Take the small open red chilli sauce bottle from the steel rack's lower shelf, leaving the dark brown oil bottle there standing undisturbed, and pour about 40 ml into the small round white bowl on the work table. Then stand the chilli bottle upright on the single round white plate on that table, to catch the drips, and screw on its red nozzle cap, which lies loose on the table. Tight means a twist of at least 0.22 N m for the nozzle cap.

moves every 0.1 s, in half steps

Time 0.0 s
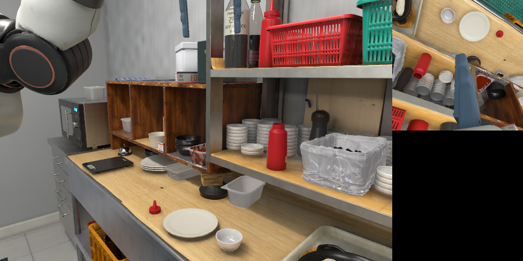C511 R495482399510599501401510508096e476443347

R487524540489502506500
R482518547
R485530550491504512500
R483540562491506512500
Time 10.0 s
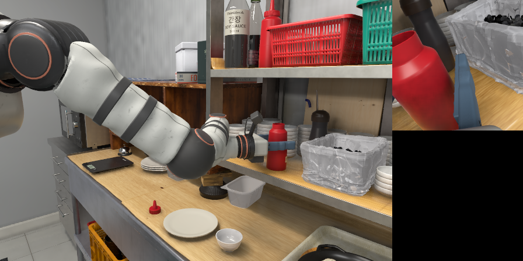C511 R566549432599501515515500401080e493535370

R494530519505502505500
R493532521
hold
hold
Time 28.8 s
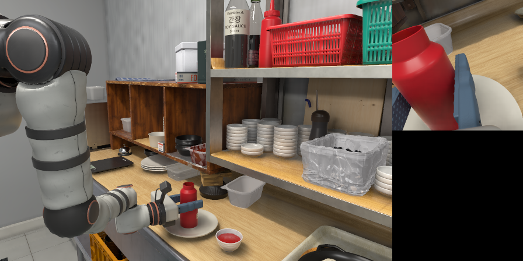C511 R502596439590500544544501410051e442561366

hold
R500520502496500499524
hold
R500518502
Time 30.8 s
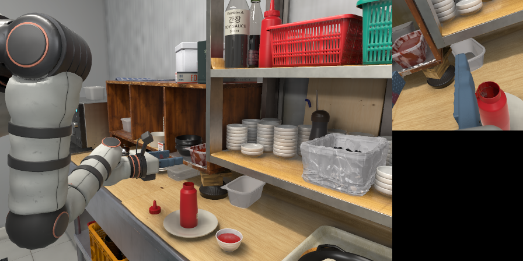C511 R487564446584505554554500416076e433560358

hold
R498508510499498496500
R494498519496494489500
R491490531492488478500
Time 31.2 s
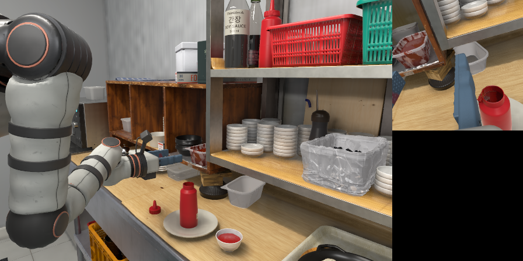C511 R486562449582501557557495418076e432560358

R486484544489480467500
R475480558483474455500
R462476570479470444500
R449478577475464435500
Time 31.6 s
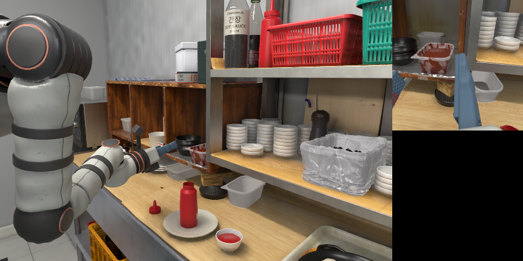C511 R479554462565482574564462434076e433560362

R431488583469460426500
R414506586463456416500
R403532581458454409500
R394562573454450402500
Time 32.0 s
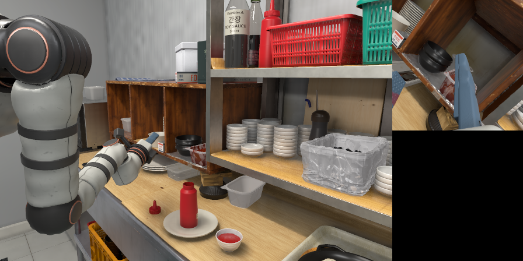C511 R460553479521478595537412471076e434561368

R395592561451448395500
R404616545451446393500
R420632528450444391500
R443642508452440389500
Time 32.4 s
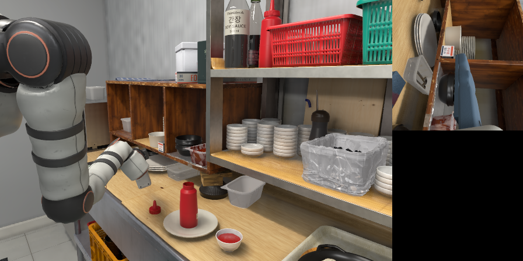C511 R442571487476514596460409503076e437560376

R466644487453438394500
R490638469456436400500
R512630455454436410500
R529620443454438420500
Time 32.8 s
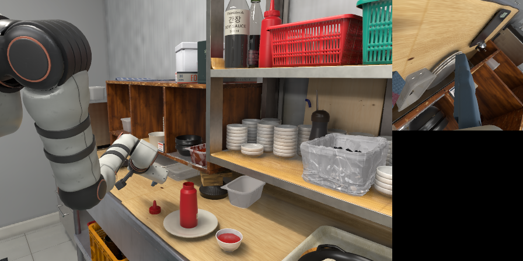C511 R442591479464562570409461488076e440558384

R541606435452440430500
R547590432451444442500
R547576432452452455500
R545564436455460464500
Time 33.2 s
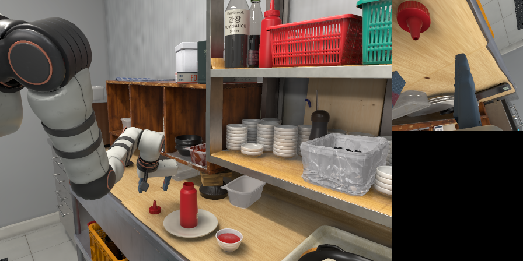C511 R452599467476590537410494457076e443556391

R539554441459468473500
R531548449463476482500
R521546461470484489500
R510546472475490495500
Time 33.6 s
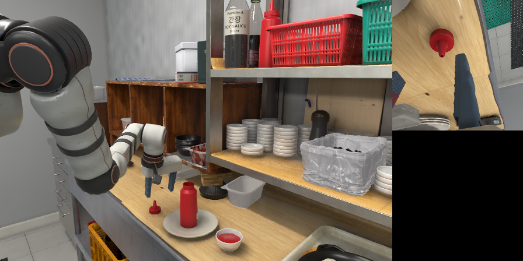C511 R459599459485597520418499443076e445555394

hold
hold
hold
hold
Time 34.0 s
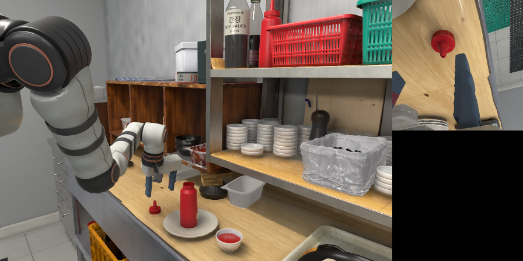C511 R459598459486597519419499442076e445555394

hold
hold
hold
hold
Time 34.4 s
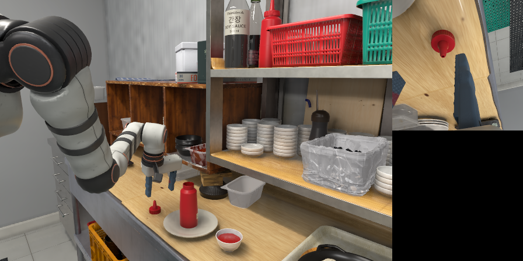C511 R459598459486597519419499442076e445555394

R497562485485502501482
R497574485
R495588485483500502500
R495600485481500502500
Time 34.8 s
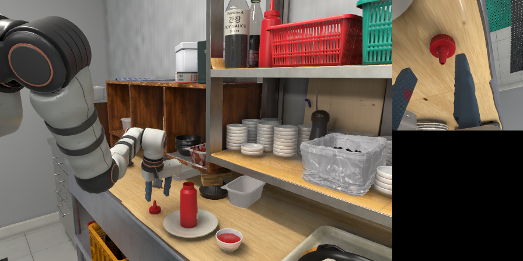C511 R459604460486597520419500441058e444555394

R494610482
R493614476479502502500
R492610470
R491606465477500501500
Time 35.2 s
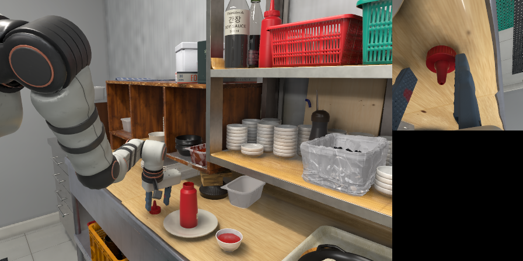C511 R458613462486597520419500442058e444553397

R492596461
R494584460
R494578460477502503500
hold
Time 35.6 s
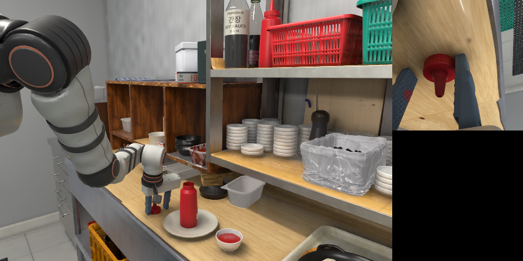C511 R458616462486597519419500442057e444553398

hold
hold
hold
hold
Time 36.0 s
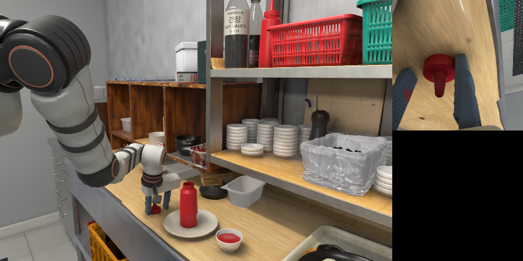C511 R458616462486597519419500442058e444553398

hold
R496570462477500503490
R496570462477500503490
R496570462479500504472
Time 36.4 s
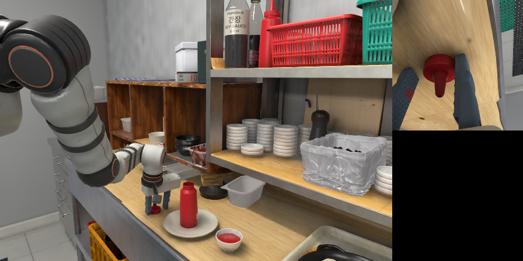C511 R458616462486597519419500442049e444553398

hold
hold
hold
hold
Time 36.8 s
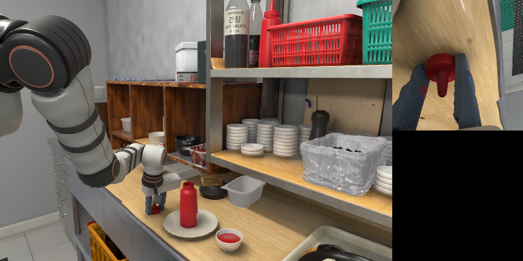C511 R458616462486597519419500442038e444553398

hold
hold
R494568462
R494560462e500518434
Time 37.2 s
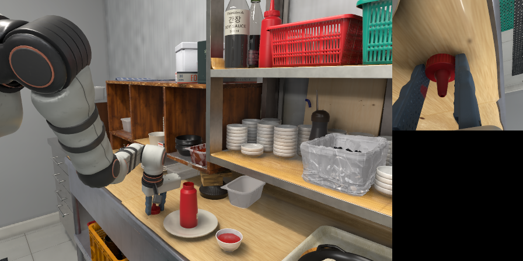C511 R458616462486597519419500442038e444553398

R494542462e499500436
R495526464477502501500e500488434
R494522462e500488434
R494526460e500490433
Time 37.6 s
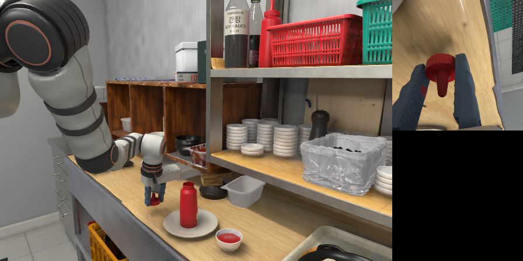C511 R458607462486597519418500442038e444545398

R494536460477500503500e502490433
R494550460e502500435
hold
hold
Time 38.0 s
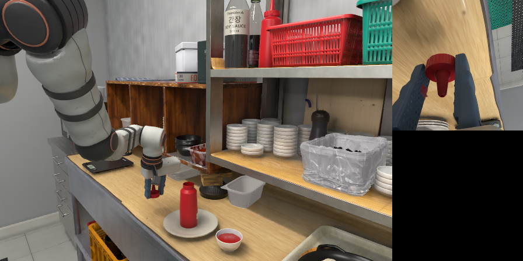C511 R458602462486597520419500442038e444538398

hold
hold
hold
hold
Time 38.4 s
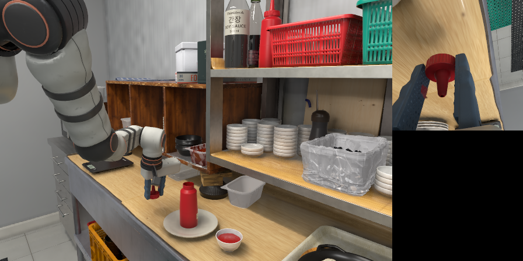C511 R458602462486597519419500442038e444539398

hold
R495576456
R497568456475496503500
R501554457477488503500
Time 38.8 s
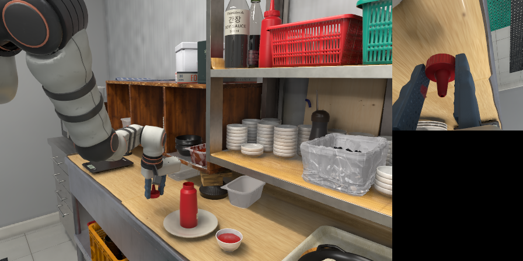C511 R458601462486597519420500440038e444539398

R507532459479478504500
R514506456478464506500
R524490456480454506500
R534492456482452506500
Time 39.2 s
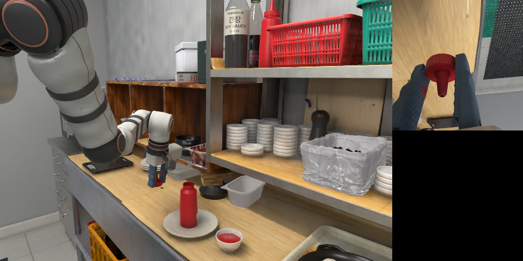C511 R463588458481597514442500419038e448539397

R543498454482450506500
R549504453482448506500
R555508455484450507500
R558508457486452507500
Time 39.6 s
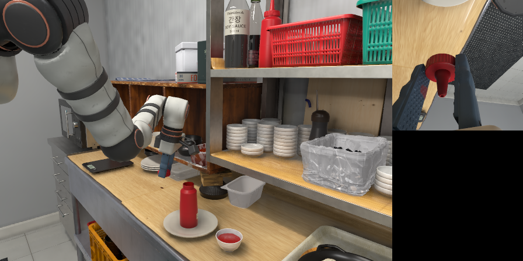C511 R472578451477597505481500402038e458537396

R564512459487456505500
R574520459487464501500
R584526461490472498500
R591530466491478494500
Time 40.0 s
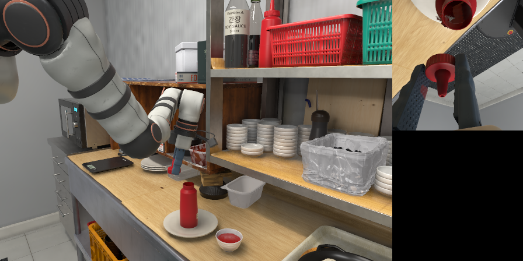C511 R483574442476597497517501401038e468535393

R585532475493486492500
R573534483494494490500
R557534494494502490500
R542532505
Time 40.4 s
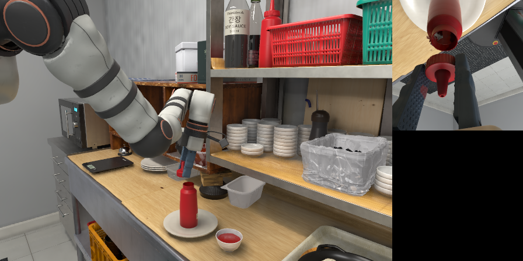C511 R490574437476597493529501404038e473533390

hold
hold
R536538524512510501500
R538544533528508510500
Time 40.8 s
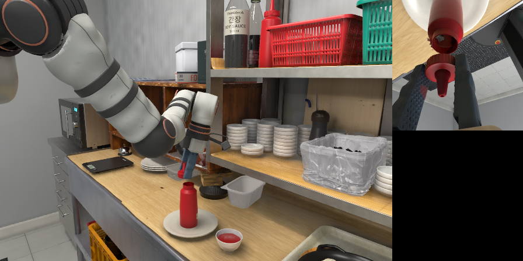C511 R491576437473596499530507405038e476533388

R533538538535506516500
R523530544535506516500
R517526547530506513500
R510522549525504507500
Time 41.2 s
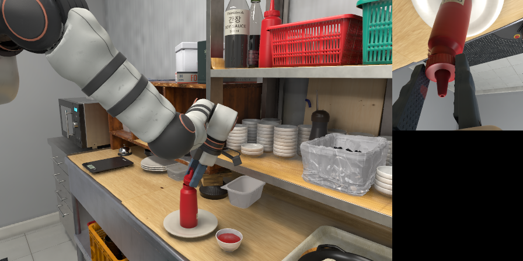C511 R495581436460590516526528408038e485529377

R503514552518502502500
R501510551
hold
hold
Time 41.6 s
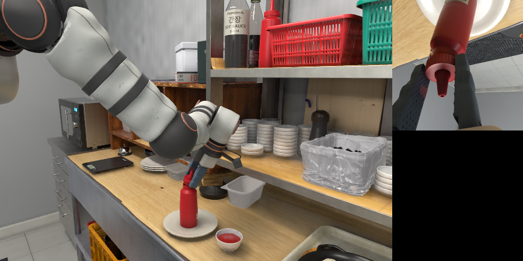C511 R494581436459589519526531408038e486529375

hold
hold
R507514542
R507518542
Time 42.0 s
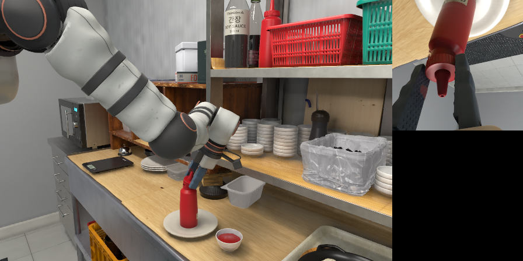C511 R494582436459589518526531408038e486529375

R507516544
hold
R505508550
R503506554
